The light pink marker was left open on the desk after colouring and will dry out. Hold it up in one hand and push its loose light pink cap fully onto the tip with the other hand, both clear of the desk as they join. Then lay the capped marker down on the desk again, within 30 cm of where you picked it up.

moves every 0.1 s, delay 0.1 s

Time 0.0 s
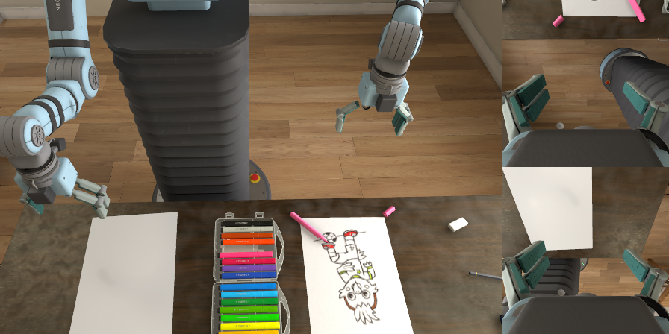C553 R408667345500600500400500497120e406628402 L566657393500600500400500497120e582593450

hold
R503501500500499499500 L501501498499499500500
R509502500501497497460 L504503494498496499460
R519504500503494493460 L507506487496492499460
R528506500504492490460 L511510480494488498460
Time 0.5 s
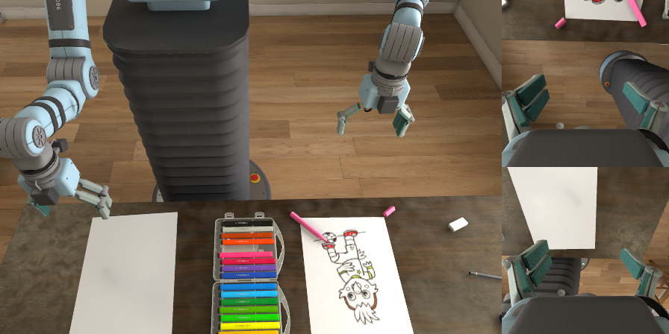C553 R412668345505600502400505493097e408628401 L567658390501600497400500491113e580597450

R536506501505490487460 L512514475493484498460
R539505502505489485460 L510517474493482499460
R541503504505489484479 L506519473494481499460
R541501506505490484500 L501521472496481499479
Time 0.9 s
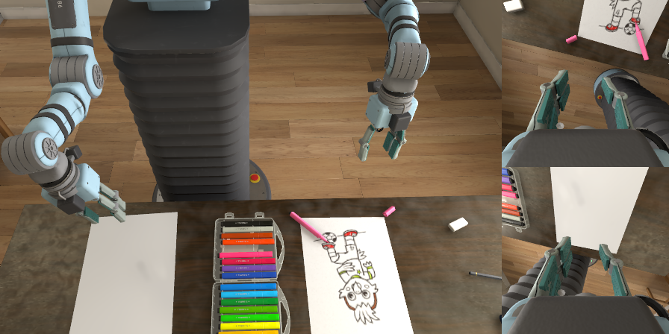C553 R430670346526596513407528477036e411625398 L572666378503599489407499464040e573612445

R541499507506490483500 L492522471497480500500
R542497508506491483500 L483524469499480501500
R541495509505491483500 L473523468501482502500
R540493510505492482500 L464520469502485502500
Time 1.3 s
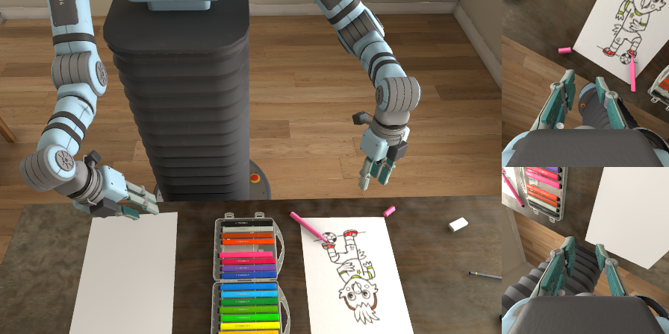C553 R446669349542587524418548469036e415621395 L565675367503600491418497442036e557626431

R541491512506493482500 L457515470503487502500
R540488513506493482500 L454509473504490502500
R537487513505494483500 L455504476504493502500
R533486512505495484500 L461501481503496501500
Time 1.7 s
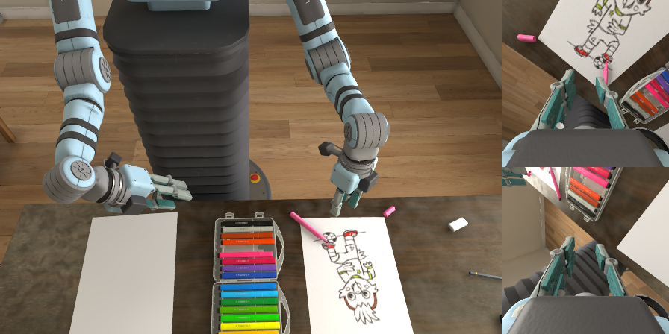C553 R463665354560572536436569467036e419617392 L546680355500600497428499430036e538630416

R525488510504497488500 L472499487502497500500
R516492506503498492500 L483499493501499500500
R509496504501499495500 L492499497
R504498502 L497499499500500501500
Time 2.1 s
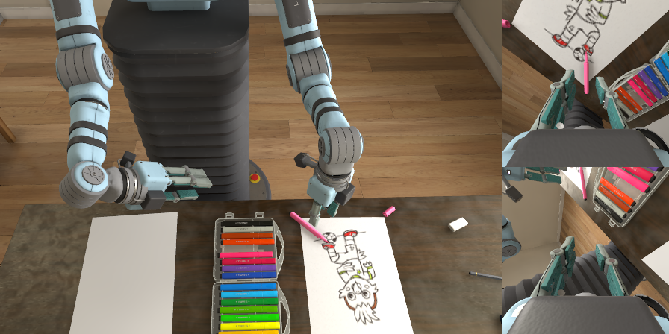C553 R471662357567562541447578467036e421615391 L538680351501600500430500429036e530630411

hold
hold
hold
R499503500 L500503500
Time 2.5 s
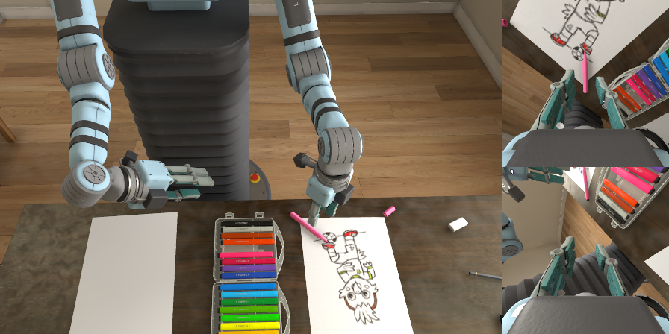C553 R471661357567562541447579467036e421615391 L538680351500600500430500428036e530630410

R499510500e499507498 L500510500e500509500
R500517500e500516499 L500518500e500518500
R500524500e500521499 L500524500e500524500
R500523499e500519498 L500522500e500522500
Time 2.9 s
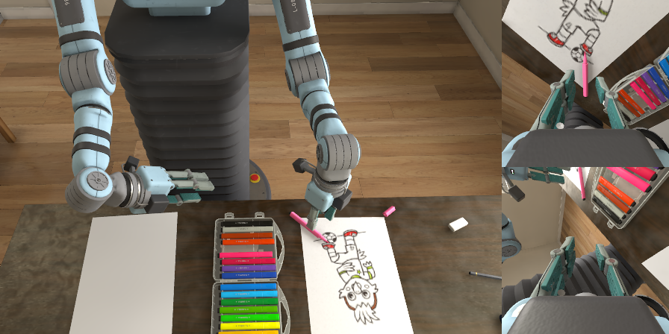C553 R471668357567562541448579468036e421620391 L538687351500600500430500429036e530635411

R500519499500500500500e500519499 L500519500e500521500
R500511500e501521501 L500512500e501519499
hold
hold
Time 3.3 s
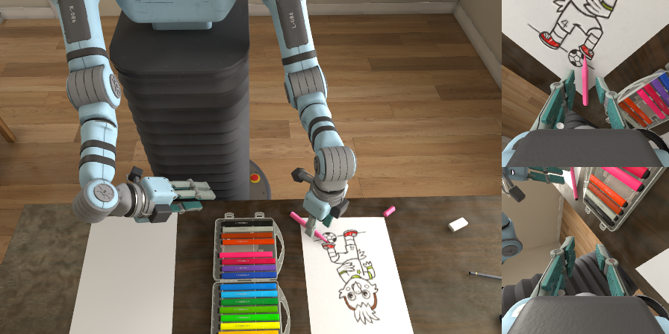C553 R471674357567562541447579468036e421628391 L538693351500600500430500428036e530643411

hold
hold
hold
L500501501
L500503501500499500500
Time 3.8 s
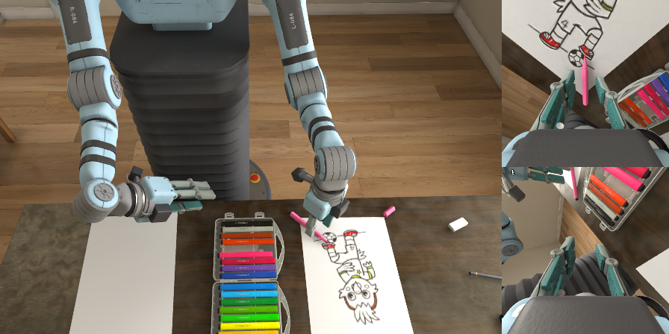C553 R471674357567562541448579468036e421628391 L538693351500600500430500428036e530642411

L500504501
L499505501
L499505500500499499490
L500505500
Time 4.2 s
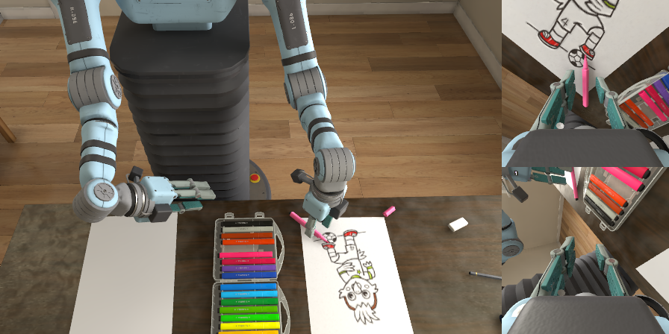C553 R471674357567562541447579468036e421628391 L538695351500600500431500428034e530643411

L500505500500500500500
L500506501
L500505500
L500505500
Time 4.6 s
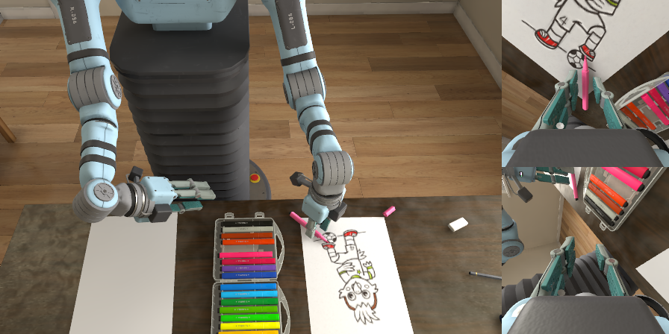C553 R471674357567562541447579468036e421628391 L538697352500600500431500428026e530643411

L500505500
L500506500
L500506500
L500505501
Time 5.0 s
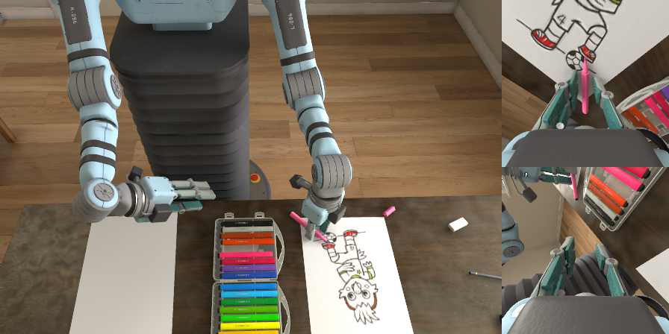C553 R471674357567562541447579468036e421628391 L538700351500600500431500428026e529643411

L500500500
hold
hold
hold
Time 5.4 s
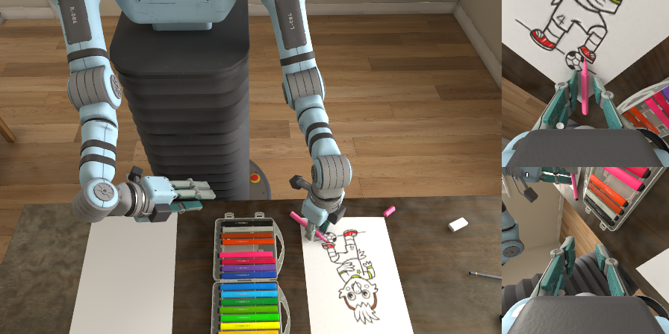C553 R471674357567562541447579468036e421628391 L538700351500600500431500428026e529643411

L500500501
hold
hold
hold
L500501500500500500490
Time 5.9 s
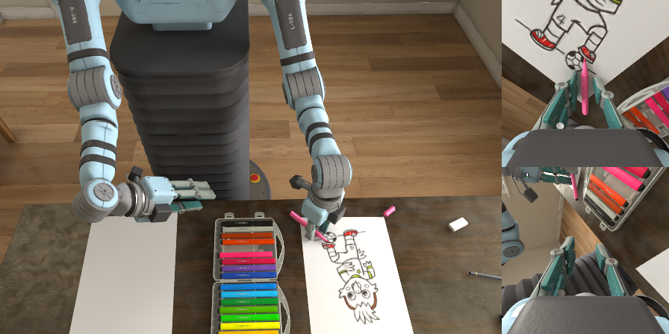C553 R471674357567562541448579468036e421628391 L538700351500600500431500428026e529643411

L500501500500500500490
L500501500500500500490
L500500500500500500492
L500500500500500500493
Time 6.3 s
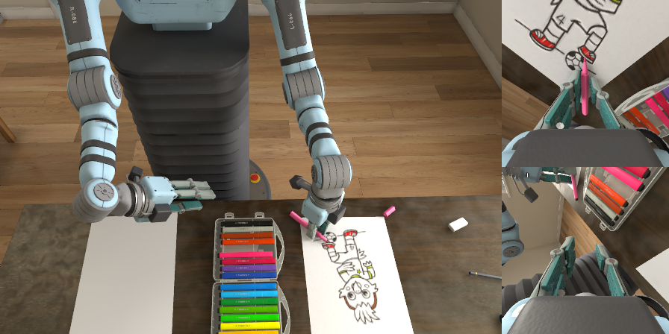C553 R471674357567562541448579468036e421628391 L538700351500600500431500428012e529643411

L500500500500500500494
L500499501500500500494
L500496500500500500494
L500492500
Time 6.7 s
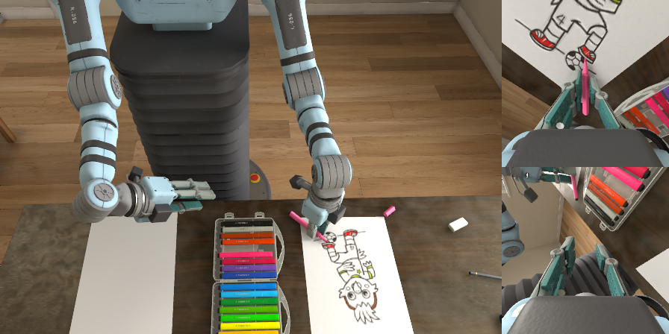C553 R471674357567562541448579468036e421628391 L538699352500600500431500428012e529643411

L498485500
L494480499499501501500
L482481497497503504500
L468487496495505507500
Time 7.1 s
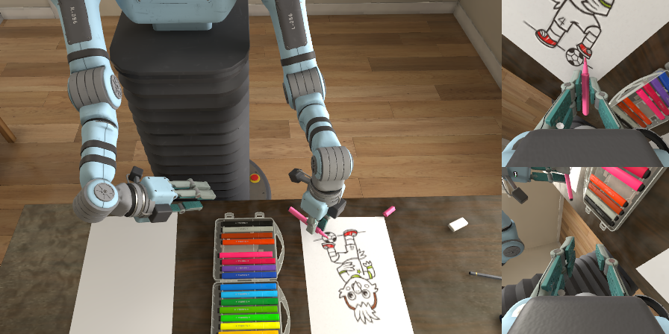C553 R471674357567562541448579468036e421628391 L534692351498600497430497429012e529644412

L456491496493507509500
L448492496492508511500
L445490498491508513500
L444488500490508514500
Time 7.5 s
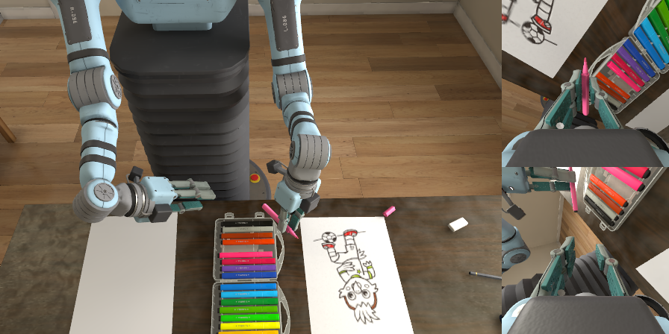C553 R471674357567562541448579468036e421628391 L514688350483598487424479438012e521648415

L446485501490508514500
L450483503491507514500
L457484504492506512500
L466486504494505510500
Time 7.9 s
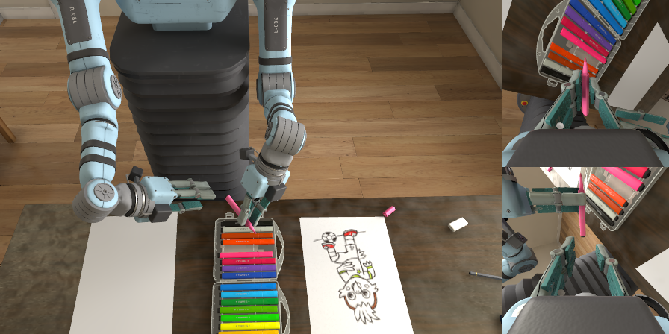C553 R471674357567562541448579468036e421628391 L493681351465591476424458450012e512651421

L478490502496503507500
L488494501498502504500
L494497501499501503500
hold
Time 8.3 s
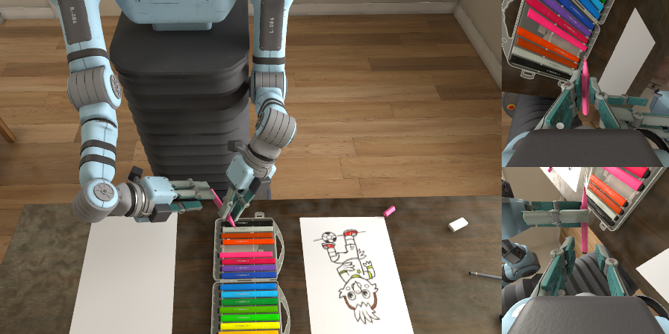C553 R471674357567562541448579468036e421628391 L487678352458587474426450454012e509652422

L500500500
hold
hold
R504503503
R509507506
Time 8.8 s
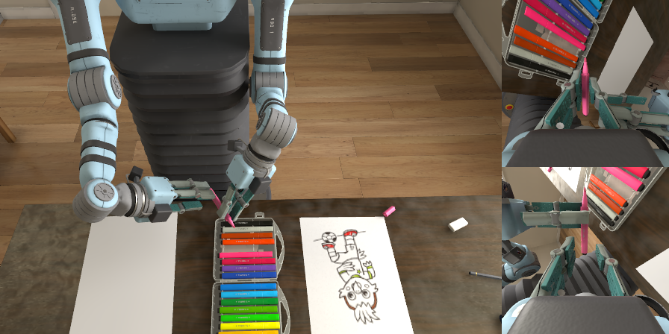C553 R471674357567562541447579468036e421628392 L487678352457587474426450454012e510652422

R512511508
R513512509
R510509507
R507506505
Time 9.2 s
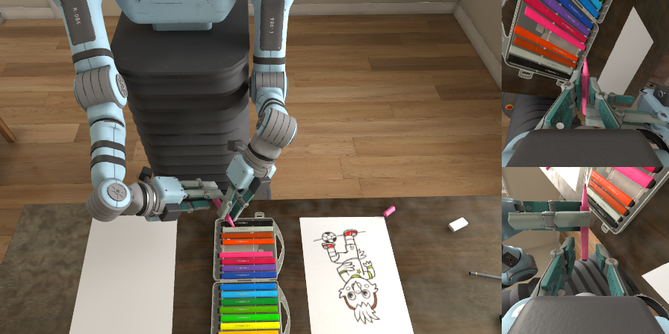C553 R477679360567562541448579468036e424630394 L487678352457587474426450454012e510652422

R503502502501500500500
hold
hold
R500500500500500500464
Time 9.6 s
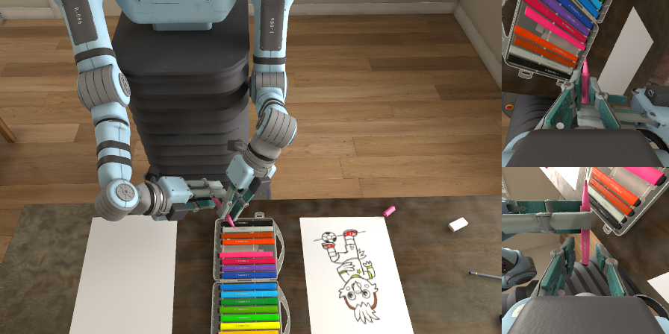C553 R478679361567561542448579468036e425629393 L487678352457587474426450454012e510652422

hold
hold
hold
hold
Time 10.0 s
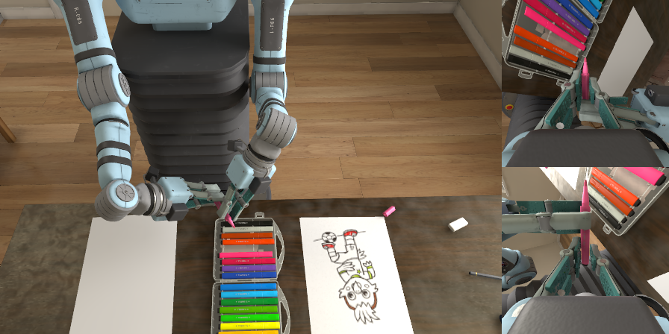C553 R478679361567561542448579468012e425629393 L487678352457587474426450454012e510652422

hold
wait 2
L500500500500500499524
hold
hold
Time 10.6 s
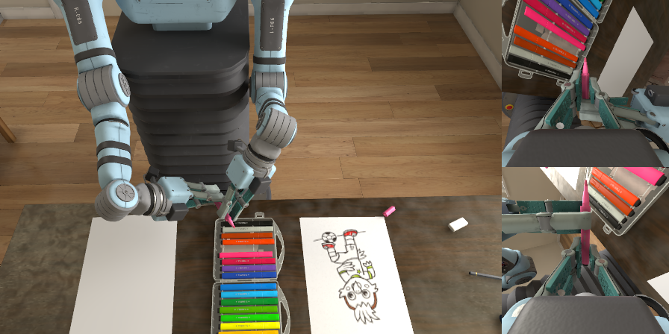C553 R478680361567561542448579468011e425629393 L487678352458587474426450454017e509652422

hold
hold
hold
L501498501
L502496501
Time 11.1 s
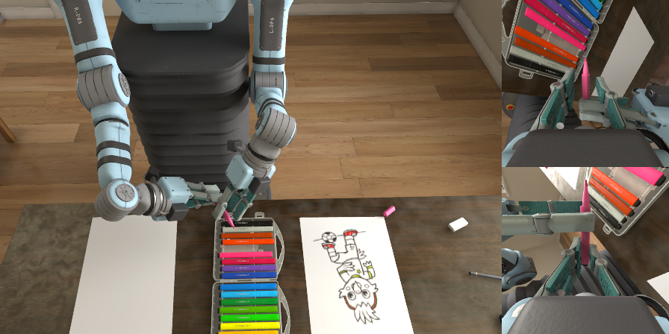C553 R478680361567561542448579468011e425629393 L487678352458587474426450454036e510652422

L505493501
L510489502501499500500
L518492501503495500500
L527502499507490499500
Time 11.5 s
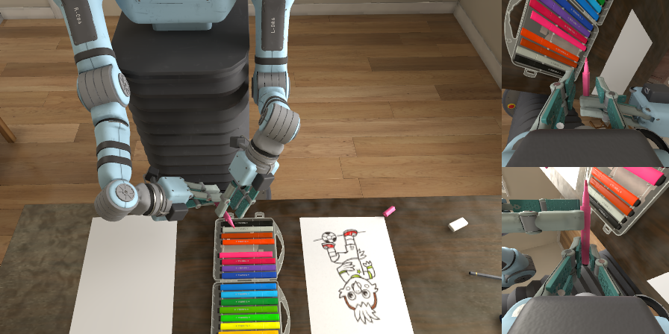C553 R478680361567561542448579468011e425629393 L490674352458587474427451453036e514651421

L537511498511485498500
L546517497513480497500
L551519498514477496500
L553517500513476496500
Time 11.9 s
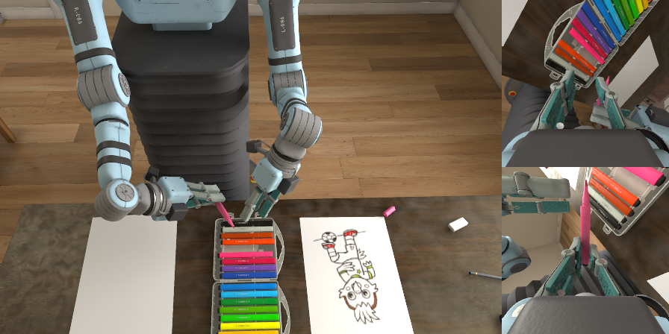C553 R478680361567561542448579468011e425629393 L507680351467592480440463429036e526648418

L553514501512475496500
L554512503511475495500
L551510504509476495500
L547510505508478496500
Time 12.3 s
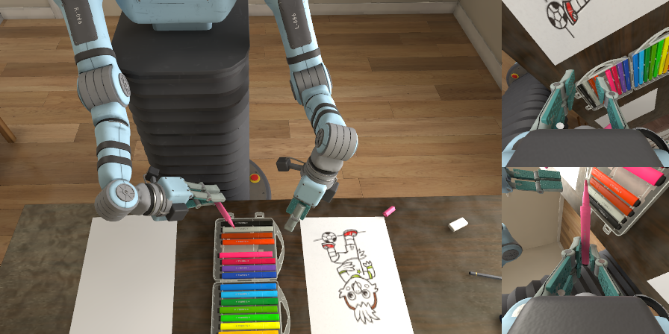C553 R478680361567561542448579468011e425629393 L530686352477597487469480407036e538644417

L543509506507480496500
L540508506506481496500
L539508507505481496500
L538507509505482496500
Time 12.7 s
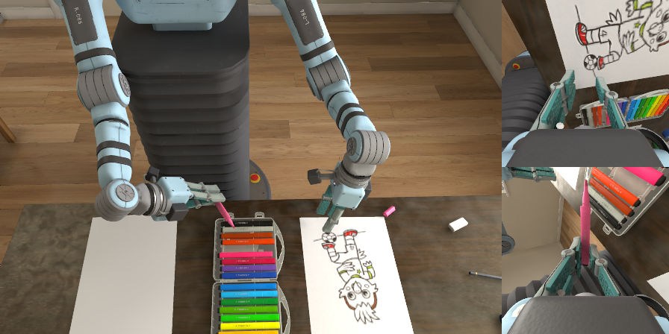C553 R478680361567561542448579468011e425629393 L550690354486599492500492400036e546639417

L539505510505481496500
L539504511504481496500
L538503511504482496500
L538502513504482496500
